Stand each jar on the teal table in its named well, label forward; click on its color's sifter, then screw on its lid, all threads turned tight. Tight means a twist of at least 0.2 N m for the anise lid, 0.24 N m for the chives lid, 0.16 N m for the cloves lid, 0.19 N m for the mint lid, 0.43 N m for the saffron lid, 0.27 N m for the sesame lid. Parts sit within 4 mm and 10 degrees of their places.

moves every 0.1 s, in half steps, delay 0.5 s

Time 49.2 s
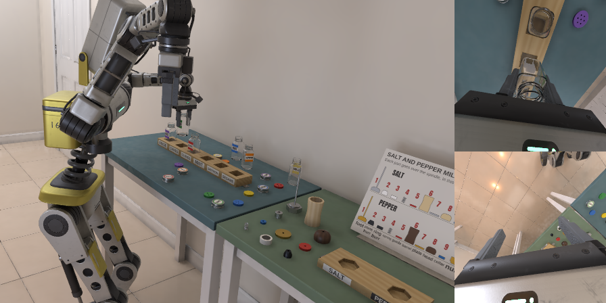C518 R471551478500600500500500600110e438515539 L459627717500600500425500434046e387577717

L500502500
L500500500
hold
hold
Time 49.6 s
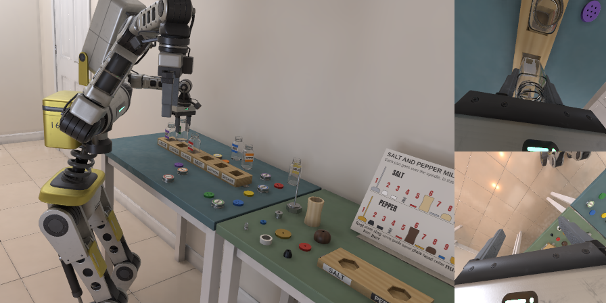C518 R471551478500600500500500600110e438515539 L459632718500600500424500435046e387576717

L500512500
L502526501
L502538501
L503544499
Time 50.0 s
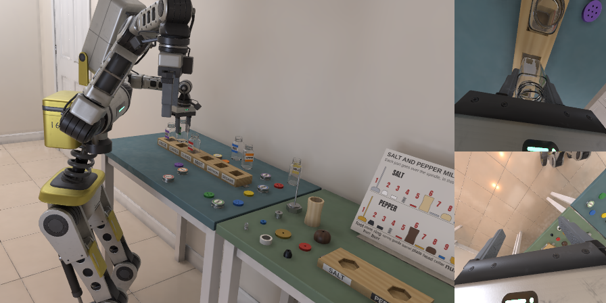C518 R471551478500600500500500600110e438515539 L459633717500600500424500435046e387576717

L500540500
L500530500
L500516500
hold
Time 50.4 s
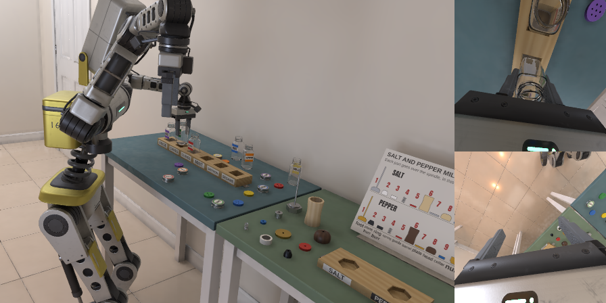C518 R471551478500600500500500600110e438515539 L459638718500600500424500435046e388576717

hold
hold
L500502500500500500518
hold
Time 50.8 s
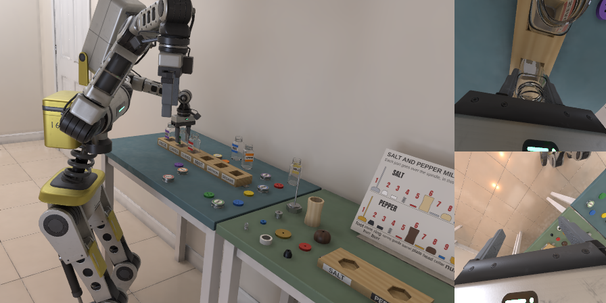C518 R471551478500600500500500600110e438515539 L459645717500600500424500435046e389576717

hold
L500500500
L500492500
L500476500e497508501
L500450500
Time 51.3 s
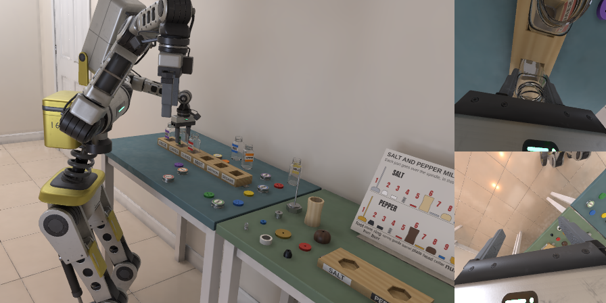C518 R471551478500600500500500600110e438515539 L459645717500600500424500435064e389576717

L500422500
L510404498
L527400496
L557422493499496502508
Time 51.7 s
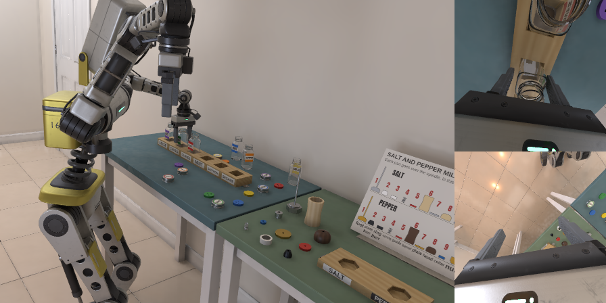C518 R471551478500600500500500600110e438515539 L459643717500600500424500435064e388577717

L595460489499494502500
L619488486500492500500
L626500485502492501500
L628504486502492501500e627502474
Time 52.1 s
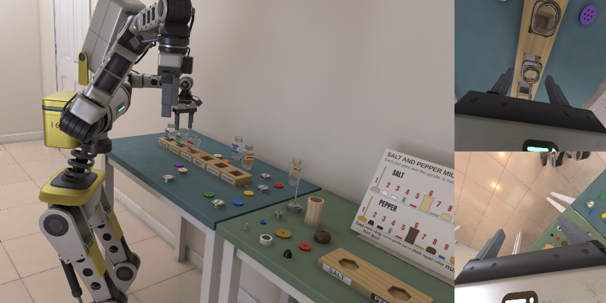C518 R471551478500600500500500600110e438514539 L462623717501600500424500435064e390577717

L628508486501492498500e624498464
Re500500500 L625512487501492498500e619496450
L623514488501492498500
L608516490503494499500
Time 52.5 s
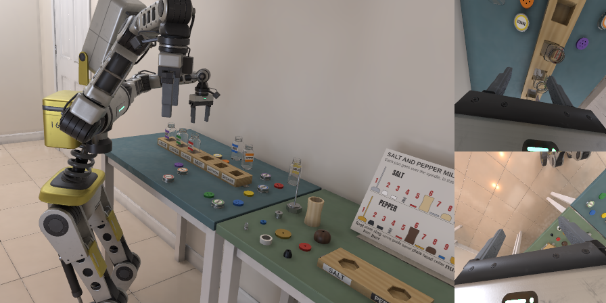C518 R471551478500600500500500600110e438514539 L486617714499600499428499431072e416578717

L582526492503496499500
L556530495
L530526499502498496500
L512520504
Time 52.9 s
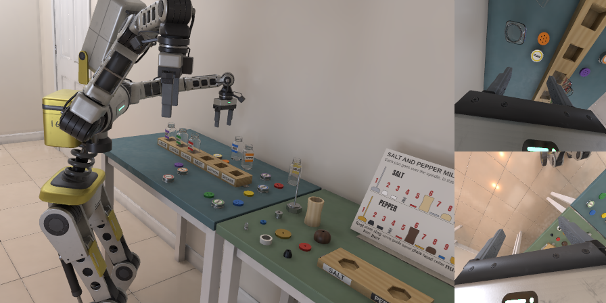C518 R471551478500600500500500600110e438514539 L513619711499600499432498427072e443578706

L503512504
L502506501
L502504501
hold
